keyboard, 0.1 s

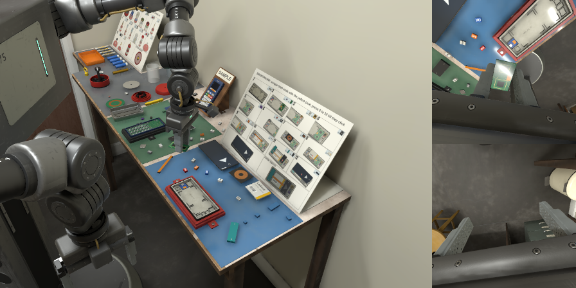R -217 619 414, 0 100 0, 81 0 59, 110. L -97 635 854, -7 100 3, -39 0 -92, 32. Base. Camera 797, 0 60 80, 100 0 0

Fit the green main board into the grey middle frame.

L> r1 s6 e6 x2
